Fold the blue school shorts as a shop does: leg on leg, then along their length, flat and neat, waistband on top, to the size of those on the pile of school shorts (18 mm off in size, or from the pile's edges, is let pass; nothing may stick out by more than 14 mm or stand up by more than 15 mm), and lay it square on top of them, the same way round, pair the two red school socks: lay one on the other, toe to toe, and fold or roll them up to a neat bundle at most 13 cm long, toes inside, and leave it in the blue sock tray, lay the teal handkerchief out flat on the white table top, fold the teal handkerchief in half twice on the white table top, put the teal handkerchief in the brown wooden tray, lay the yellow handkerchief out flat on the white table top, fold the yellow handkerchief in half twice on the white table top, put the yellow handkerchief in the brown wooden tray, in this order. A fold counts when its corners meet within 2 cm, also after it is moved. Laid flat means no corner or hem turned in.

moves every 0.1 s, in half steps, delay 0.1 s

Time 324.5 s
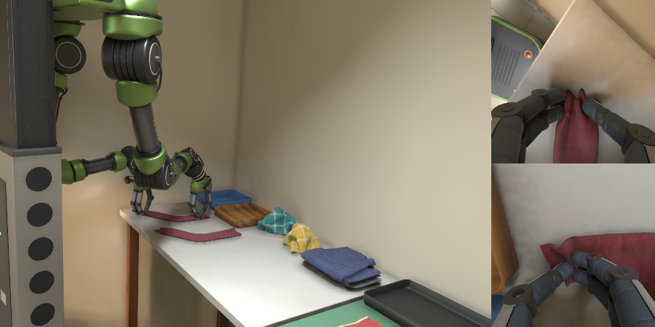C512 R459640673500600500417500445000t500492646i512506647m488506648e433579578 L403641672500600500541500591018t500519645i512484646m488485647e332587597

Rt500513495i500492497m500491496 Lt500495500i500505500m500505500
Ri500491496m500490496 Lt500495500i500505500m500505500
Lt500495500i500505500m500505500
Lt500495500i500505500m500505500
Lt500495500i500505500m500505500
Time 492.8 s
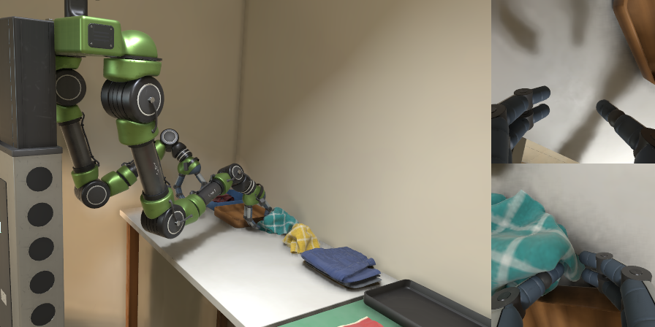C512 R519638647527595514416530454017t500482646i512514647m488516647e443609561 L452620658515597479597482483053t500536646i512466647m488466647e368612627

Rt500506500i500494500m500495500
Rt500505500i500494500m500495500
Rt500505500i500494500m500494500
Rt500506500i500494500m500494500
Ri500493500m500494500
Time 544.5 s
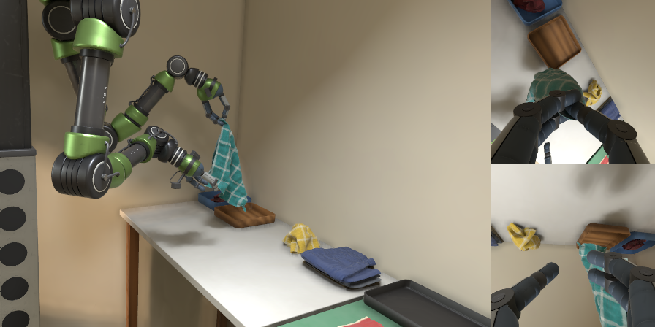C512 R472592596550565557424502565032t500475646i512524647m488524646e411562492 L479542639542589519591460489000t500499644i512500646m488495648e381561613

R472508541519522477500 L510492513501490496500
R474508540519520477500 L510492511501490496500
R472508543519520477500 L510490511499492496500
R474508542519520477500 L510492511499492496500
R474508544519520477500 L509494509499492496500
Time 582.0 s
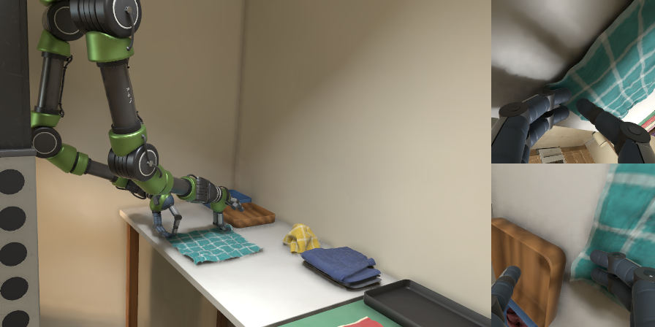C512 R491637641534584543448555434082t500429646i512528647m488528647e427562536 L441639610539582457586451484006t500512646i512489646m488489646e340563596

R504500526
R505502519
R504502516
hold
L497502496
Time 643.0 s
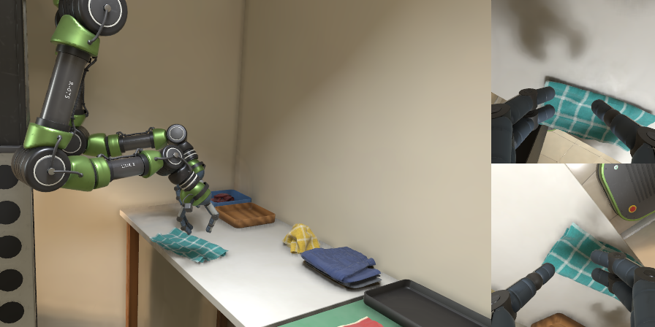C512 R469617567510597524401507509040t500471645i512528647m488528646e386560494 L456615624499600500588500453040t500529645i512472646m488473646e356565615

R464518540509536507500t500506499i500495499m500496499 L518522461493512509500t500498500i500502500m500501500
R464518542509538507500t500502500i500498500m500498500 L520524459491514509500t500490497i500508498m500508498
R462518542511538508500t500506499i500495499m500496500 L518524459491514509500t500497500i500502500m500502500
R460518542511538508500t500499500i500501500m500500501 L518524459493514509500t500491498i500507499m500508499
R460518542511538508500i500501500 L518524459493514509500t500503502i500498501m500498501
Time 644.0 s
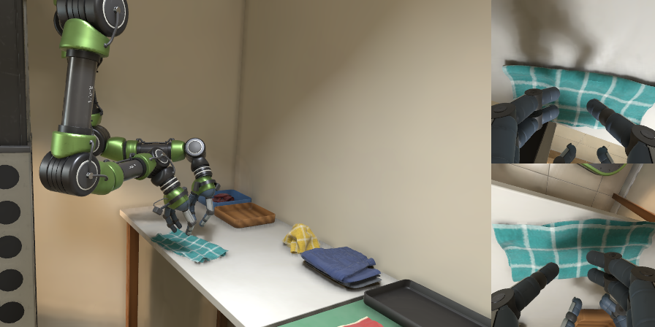C512 R454626585515594531420493560032t500475646i512524646m488524647e401563498 L464625607485598491577506436031t500525646i512476647m488477646e372564617

R482506515 L506508483496506503500
hold
R496500501
L498500500500500500500
hold
hold
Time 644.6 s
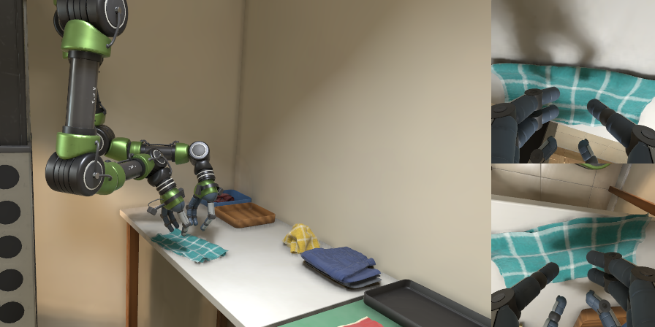C512 R451627588516593532425490566032t500475646i512524646m488524647e403564500 L465627604483598490574506433031t500525646i512476647m488477646e376564617

hold
R498498502
L498500500
hold
hold
L498498500
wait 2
R498508500 L498508500
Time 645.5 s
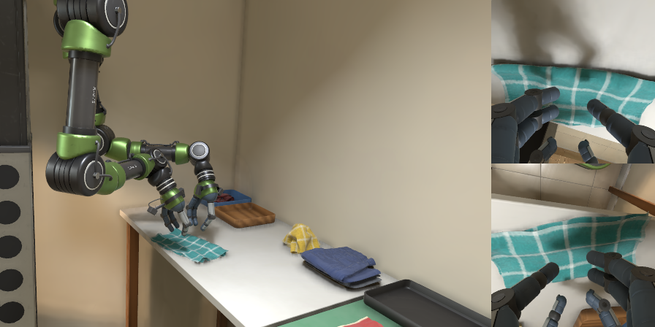C512 R451627588516593532425490566032t500475646i512524646m488524647e403564501 L465627604483598490574506433031t500525646i512476647m488477646e376564617

R498518502500502502500 L498518502
R500534502 L499534504500500502500
R501544504502500502500 L501544504502500502500
R501552504 L501552504
R500552502 L498552502
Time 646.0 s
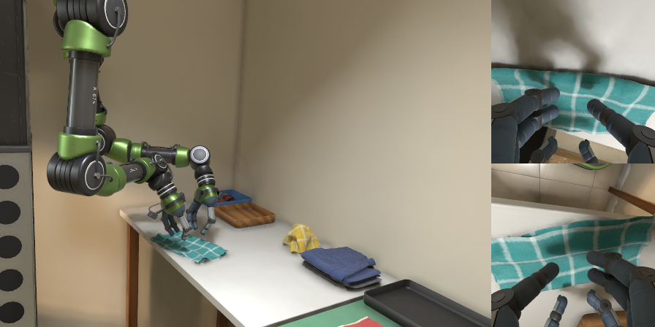C512 R451632589515593532426489566032t500475646i512524646m488524647e403564502 L465632605482598490574507433031t500525646i512476647m488477646e377564617

R500544500 L498544502
R498534498 L498534500
L498520500
R498508498
R498506498500500502500
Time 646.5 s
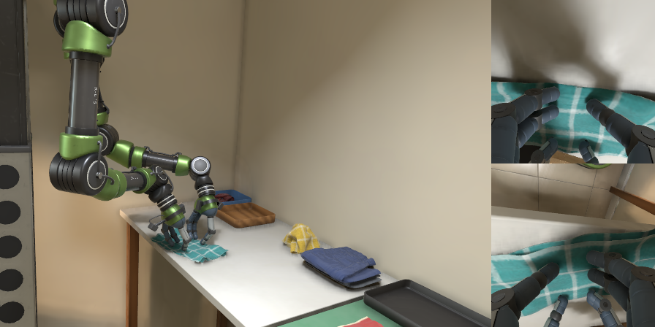C512 R452640589515593533426489566031t500475646i512524646m488524647e404564503 L466640605482598491574507433030t500524645i512476647m488477646e379563617

hold
Rt500499500 L496506501t500502501
Rt500504500i500496500m500495500 Lt500498501i500504500m500504500
Lt500497501i500505500
R496504501i500496500m500494499 L496504501t500496500i500505500m500505500
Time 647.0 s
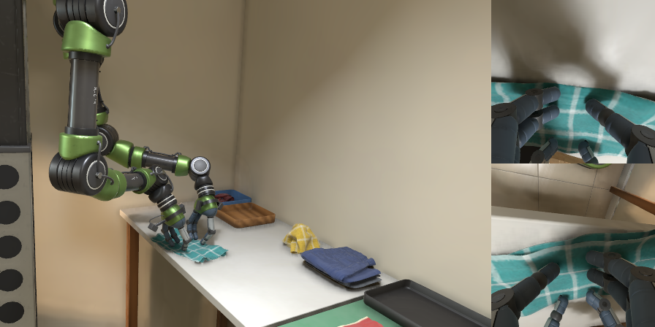C512 R452640589515593533426489566028t500477645i512522646m488522647e404564504 L466640605483598490574507433027t500523645i512478647m488478646e379563617

Rt500504500i500496500m500494499 Lt500496500i500505500m500505500
Rt500504500i500496500m500495500 Lt500495500i500505500m500505500
Ri500496500m500496500 Li500505500m500505500
Rt500503500i500496500m500496500 Lt500496500i500505500m500505500
Rt500503501i500496500m500495500 Lt500496500i500505500m500505500
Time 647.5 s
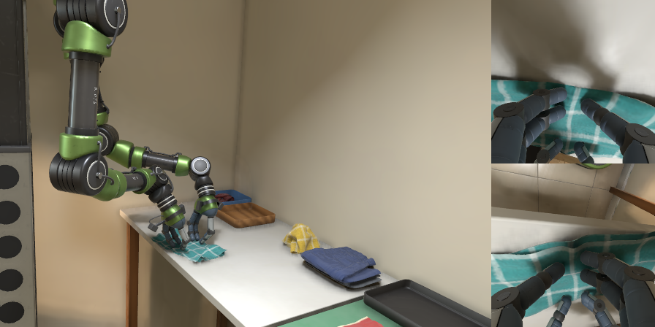C512 R452640589515593533426488566016t500482645i512517646m488514646e404564504 L466640605482598491574507434015t500517645i512485647m488485646e379563617

Rt500503501i500496500 Lt500496500i500505500m500505500
Rt500504500i500495500m500495500 Lt500496500i500505500m500505500
Rt500505500i500495500m500495500 Lt500496500i500505500m500505500
Rt500505500i500495500m500495500 Lt500496500i500505500m500505500
Rt500504500i500495500m500495500 Lt500496500i500505500m500505500
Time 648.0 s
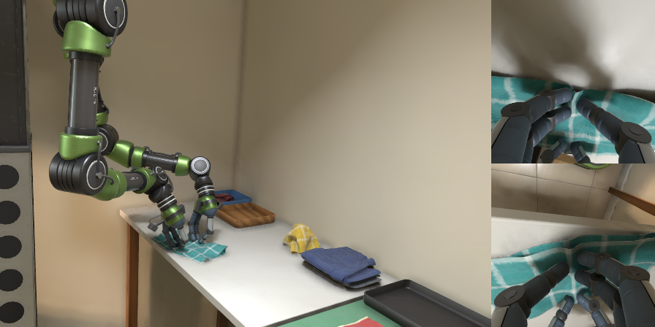C512 R451640589514593533426488566005t500488645i512513647m488507647e404564504 L466640605482598491574507434004t500512645i512490647m488492647e379563617

Rt500505500i500494500m500495500 Lt500495500i500503500m500506500
Rt500505500m500495500 Lt500499500i500500499m500506500
Rt500505500i500494500m500496500 Lt500493497i500506498m500506497
Rt500505500i500493499 Lt500484492i500513495m500512493
Rt500506499i500493499 Lt500476486i500520491m500519489
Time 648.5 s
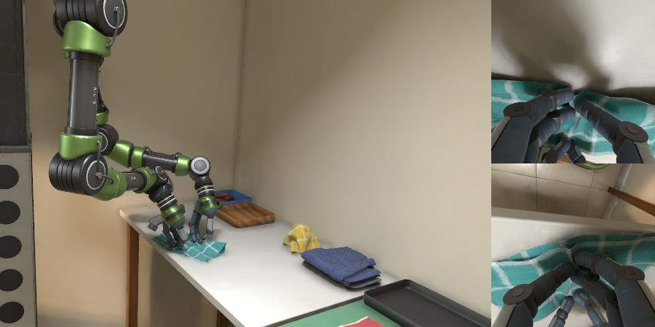C512 R451640590514593534426487566000t500494646i512510648m488503648e404564504 L466640605482598491574507434000t500510645i512493646m488497647e379563617

Rt500505499i500492499 Lt500476486i500519490m500519489
Lt500479487m500517490
Ri500492499 Lt500481489
Ri500491499 Lm500515491
R501506496t500507497i500493497m500494497 Li500517491m500515492
Rt500498499i500501498m500502499 Lt500492495i500507495m500504496
R503506493t500483500i500513499m500517500 L499502496t500513501i500488500m500485501
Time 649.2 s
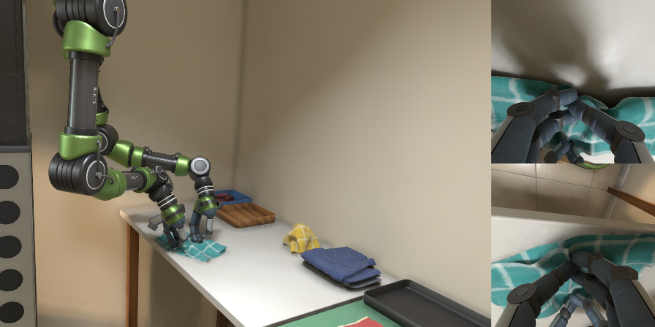C512 R451640590514593534426487566000t500496646i512507648m488503648e404564504 L466641605482598491574508434000t500503642i512496645m488501644e379563617

R503504493t500476499i500524499m500523499 L501502496t500528503i500481501m500472502
R503502493t500477499i500523500m500520499 L501500496t500528504i500473502
Rt500479499i500518499m500516499 L501500496t500521502i500473501m500480501
R501502494t500483500i500507500 L499502496t500516501i500486500
Rt500487500i500502500 L501502496t500513501i500496500
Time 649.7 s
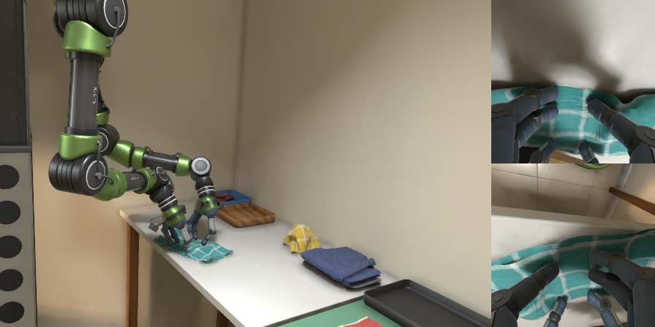C512 R452640589514593533426488566039t500473644i512530646m488526647e404564503 L466640605482598491574507434038t500527644i512471646m488474647e380563617

R503502493t500491501 L501504496t500511501i500502500
R505502493i500499500 L503504493t500505501i500500501m500501500
Lt500495500i500502500m500504499
R503502493t500496501 L503504493t500489499i500506499m500508499
R503504493t500497501 Lt500486497i500509498m500510498
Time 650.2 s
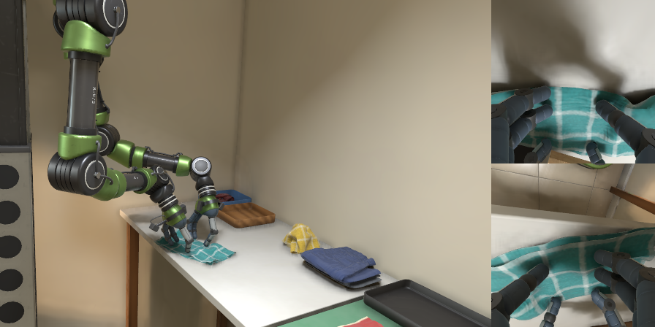C512 R453640588515593533426488566052t500463644i512532646m488532647e403564503 L467640604483598491574507434049t500534645i512467646m488470646e380563617

Rt500498502 Lt500490498i500507499m500507499
Rt500499502 Lt500495500m500504500
Lt500500502i500501501
R498504498t500498501 Lt500502502m500500501
Rt500499501
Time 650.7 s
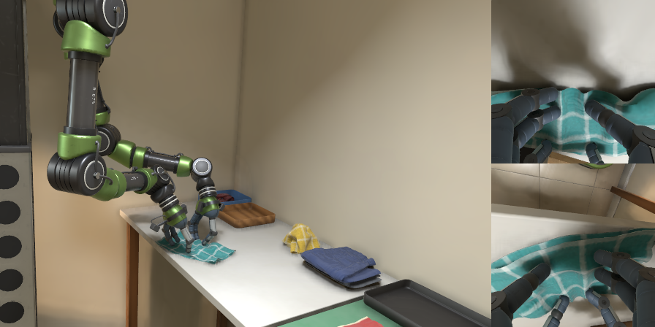C512 R453640588515593533426489566050t500465646i512532646m488532647e403564503 L467641604482598491574507434028t500522643i512475645m488479645e381563617

hold
hold
R498492498 L498488498t500502501
R498480498t500500501 L498474500
R500462498496496501500t500501500 L498458502502496498500t500502501
R501450496491492497500t500502499 L495450507503494493500t500506501i500497501m500494501
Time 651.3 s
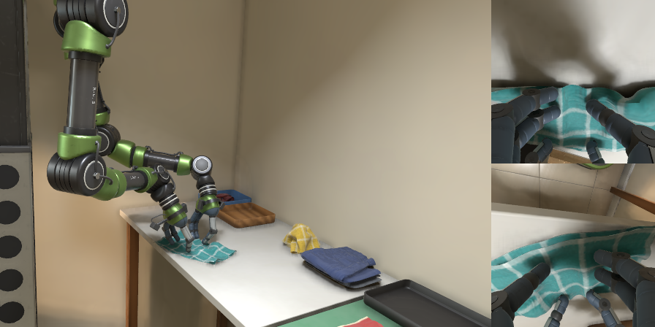C512 R453638587514593533426488566050t500465647i512532646m488532647e403564502 L467638604482598491574508434030t500524645i512475646m488479646e380563617

R506448487485486494500 L489448520507490491500t500509501i500494501m500490501
R513450478481480493500t500501499 L485450535508488487500
R518452471481480493500 L483452547508486487500i500496500m500494500
R521452466481482493500 L482454553508486487500
R523454464483484493500 L482456557508488489500
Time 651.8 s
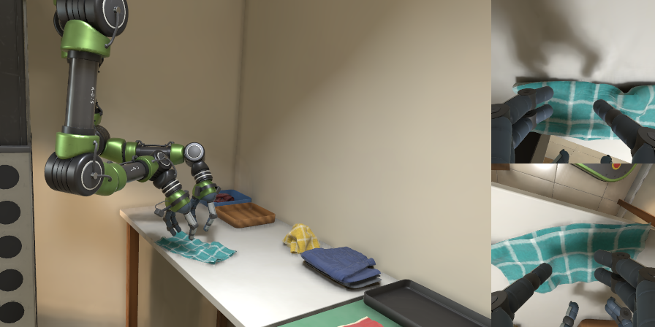C512 R456627583515596524418498557048t500467646i512532646m488532647e402564501 L465628610491599494580504440046t500532646i512469647m488469647e372564617

R525456464483484494500 L480458558507490491500
R525458462485486494500 L480458558507492491500
R523458464487486494500 L482458557507492491500
R520464469489490496500 L483464549505492493500
R514472476491492497500 L488472538505494495500
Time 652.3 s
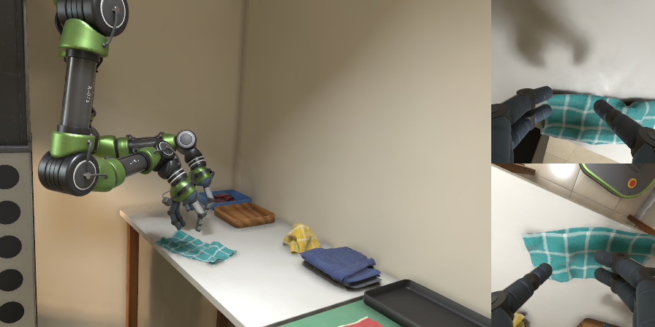C512 R461618576517598514412508548048t500467645i512532646m488532647e400563498 L462619623498600499584501446047t500533646i512468647m488468647e364565617

R508484485 L491484522
hold
hold
R498498500500500498500 L498498498500500500500
hold
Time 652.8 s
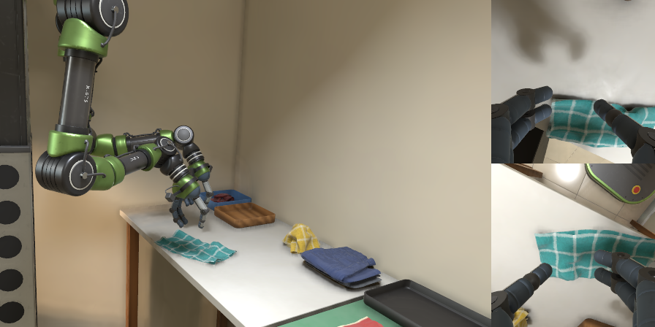C512 R463615573517598512411510545048t500467645i512532646m488532647e399563498 L461616627500600500585500448047t500533646i512468647m488468647e362565616

hold
R498500498
hold
hold
R500500498
hold
R498500498
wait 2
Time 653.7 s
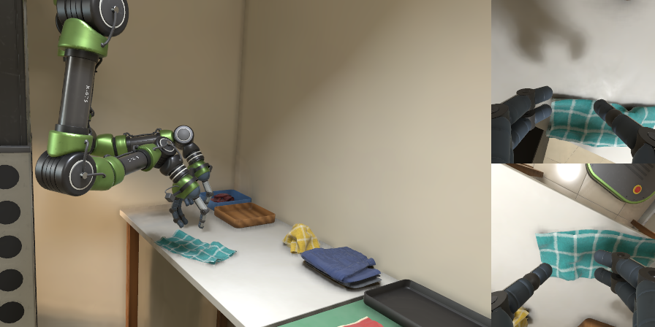C512 R463616573518598512411511545048t500467645i512532646m488532647e399563497 L461616626500600500585500448047t500533646i512468647m488468647e362565616

hold
L502506488t500497500i500502500m500502500
L506512475t500490498i500507499m500507499
L513522455500502500500t500497499i500502499m500502499
L517528441500504500500t500490497i500509498m500508498
L518534431500506502500t500503501i500500501m500500501
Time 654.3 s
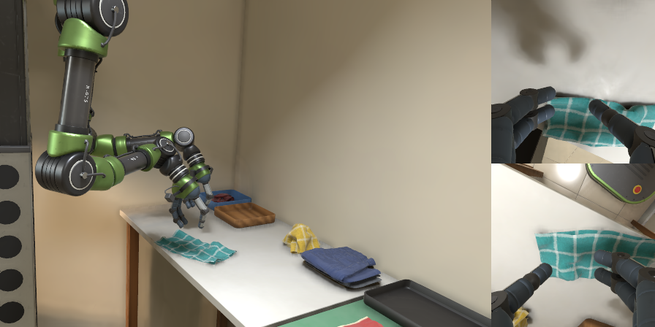C512 R463616573518598512411511545048t500467645i512532646m488532647e399563497 L462618623500600500585500448037t500526645i512472646m488472646e362565616

L519536428i500499501m500499501
L520538430502506502500
L518542433
L517546437502506500500
L516550443500504500500
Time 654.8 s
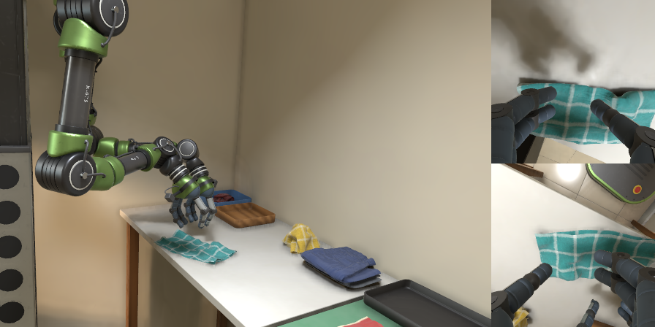C512 R463616573518598512411511545048t500467645i512532646m488532647e399563497 L466626608498600502583503444039t500529646i512473647m488472647e367565616

L514548457
L510540472
L504524485
L499512494
hold
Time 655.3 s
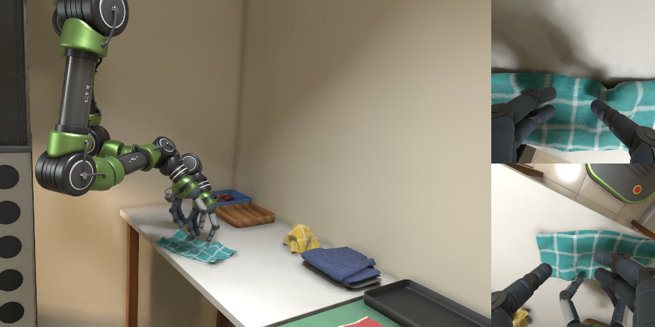C512 R463616573518598512411511545048t500467645i512532646m488532647e399563497 L469635600498600502582503443040t500529646i512473647m488472647e371564615

hold
hold
L498506500
L498512500
L498518500
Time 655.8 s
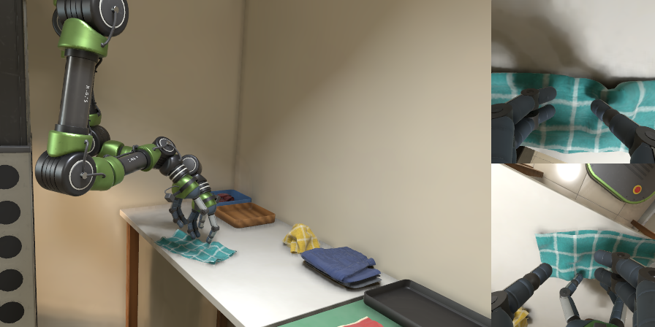C512 R463616573518598512411511545048t500467645i512532646m488532647e399563497 L469637599498600502582503443040t500529646i512473647m488472647e371564615

L498520500
L498520500
L498520500
hold
hold
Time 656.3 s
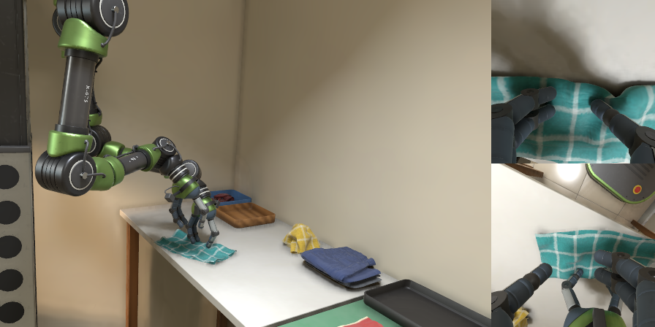C512 R463616573518598512411511545048t500467645i512532646m488532647e399563497 L469641599498600502582502443039t500529645i512473647m488472647e372564615

hold
hold
Lt500499500i500502500m500501500
Lt500490500i500510500m500510500
Lt500489500i500512500m500512500
Lt500494500i500504500m500505500
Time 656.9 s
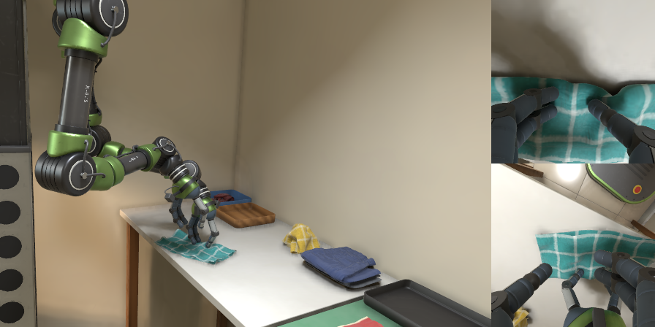C512 R463616573518598512411511545048t500467645i512532646m488532647e399563497 L470641599499600501582502443029t500523645i512478647m488477647e372564615

Lt500489496i500509497m500509497
L496504501t500480492i500516494m500516494
Lt500477489i500520492m500519492
Lt500484492
Lt500489495i500511496m500511496
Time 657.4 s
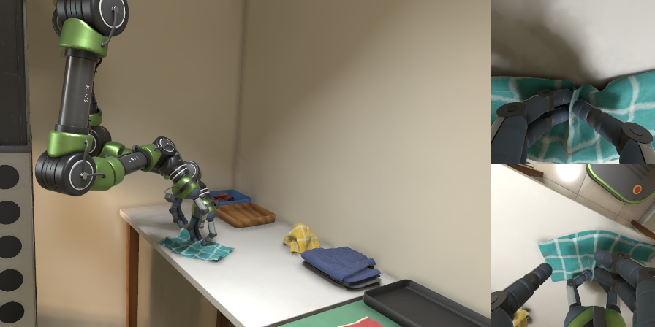C512 R463616573518598512411511545048t500467645i512532646m488532647e399563497 L469641600498600502582503443000t500508641i512491643m488490643e372564615

Lt500491497i500508498m500508498
Lt500493498i500507499m500507499
Lt500495499i500506499m500505499
Li500505499
Lt500488494i500511495m500511496
Lt500482491i500515493m500515494
Li500516493m500515493
Lm500515493
Lt500482490
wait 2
R495504507498502502500t500501500 L498502500494500503500
R490510514497504507500t500506499i500496499m500496499 L498500500489500508500
R486522524496508511500t500503500i500497500m500497500 L498498502482500513500
R484532531494510513500t500506499i500495500m500495500 L498498502476500518500
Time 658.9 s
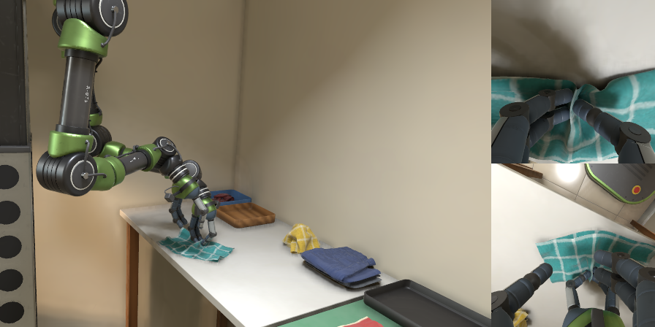C512 R462616574516598511412510546045t500469645i512531646m488531646e399563499 L469641599497600499582502443000t500508642i512491645m488491645e373564615

R485542537492512515500t500499501i500500501m500500501 L500498502472500518500
R487548536491512518500m500501500 L501496504470500519500
R491554534493512517500 L501498504470500517500
R493556531493512517500t500499500 L499498504470498515500
R496550527494510515500 L498498502475498512500
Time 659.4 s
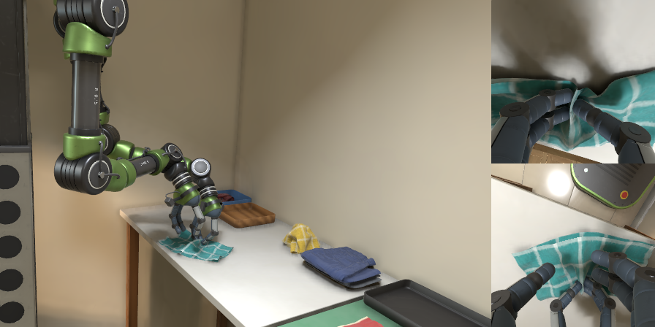C512 R460625581506600504415503553042t500470646i512529647m488529646e405565510 L470640600484597481582502443000t500508642i512492645m488491645e381563617

R499538520496508513500 L498500502481498509500
R500522510 L498500500489500506500
hold
hold
hold
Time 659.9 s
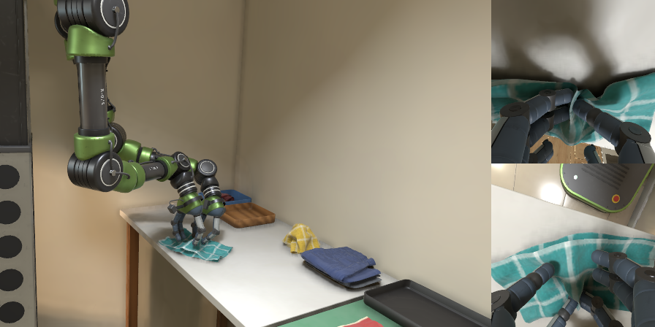C512 R459633585498600501418497557042t500470646i512529647m488529646e408565517 L470640600478592468582500443000t500508642i512492645m488491645e385562619

hold
R498500500
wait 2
R498506498
R498516498
R500526498
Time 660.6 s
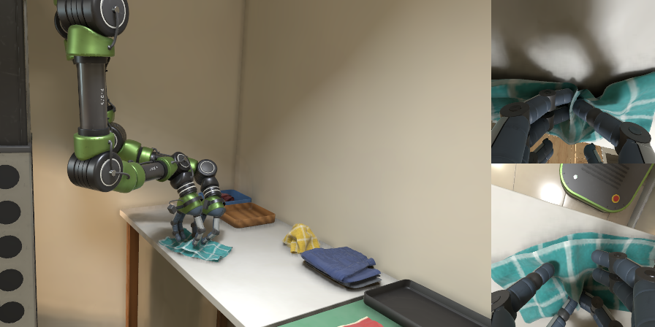C512 R459634585498600502418497557042t500470646i512529647m488529646e408565517 L469640600478592468582500443000t500508642i512492645m488491645e385562619

R500530498
R500530498
R499530496
R500522498
hold
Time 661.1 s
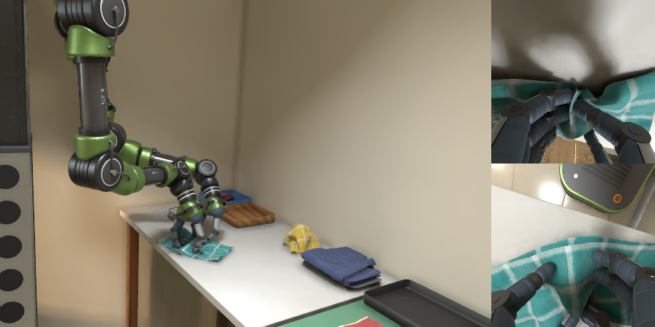C512 R459640584498600501418497557042t500470646i512529647m488529646e409565518 L469640600478592468582500443000t500508642i512492645m488491645e385562619

R498504498
hold
hold
Rt500505500i500494500m500495500
hold
hold
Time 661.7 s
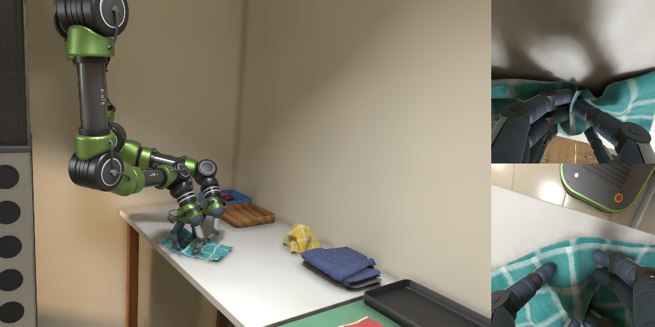C512 R459641584498600501418498557040t500471645i512528647m488528646e409565518 L469640600478592468582500443000t500508642i512492645m488491645e386562619

Rt500505500i500494500m500496500
Ri500495500m500496500
Rt500504500i500495500m500496500
Rt500504500i500495500m500496500
Rt500504500i500495500m500496500
